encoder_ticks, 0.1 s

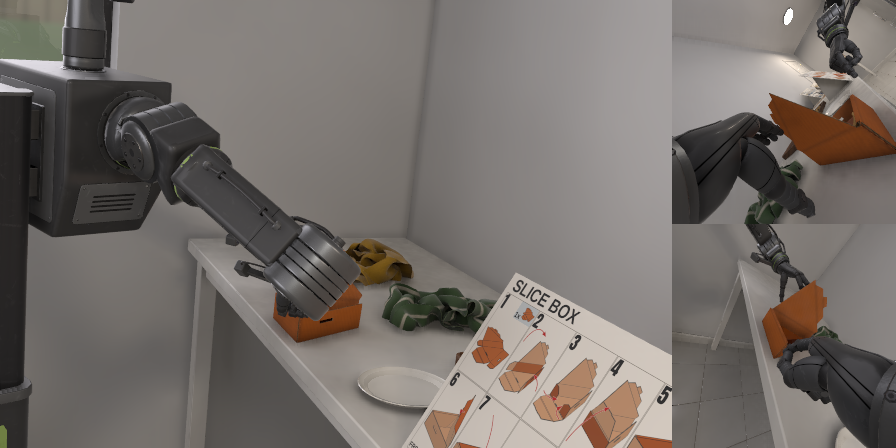R joints 15 71 -52 136 27 -40 44, 367 -165 924, 5 17 -98, 85 51 14, 0, tips 28 66 80, 24 92 102, 5 34 53, -8 32 49, -19 32 46. L joints 65 32 -92 62 -5 48 58, 580 40 951, 20 -65 -73, 1 75 -66, 81, tips 13 11 103, 17 -89 104, 3 -89 105, -11 -90 102, -23 -88 85. Torso joints 802. Base. Camera -607 -1319 1469, 66 72 -23, 75 -66 10
2223,2852,1455,3595,2355,1590,2548,0,28,66,80,24,92,102,5,34,53,-8,32,49,-19,32,46,2785,2412,996,2749,1993,2591,2711,81,13,11,103,17,-89,104,3,-89,105,-11,-90,102,-23,-88,85,802,0,0,2048

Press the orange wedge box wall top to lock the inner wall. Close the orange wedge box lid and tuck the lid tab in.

2297,2761,1396,3597,2196,1478,2640,0,27,66,80,24,92,102,5,34,53,-8,32,49,-19,32,46,2785,2413,996,2751,1993,2591,2711,80,13,11,104,17,-89,104,3,-89,105,-11,-90,102,-23,-88,85,802,0,0,2048
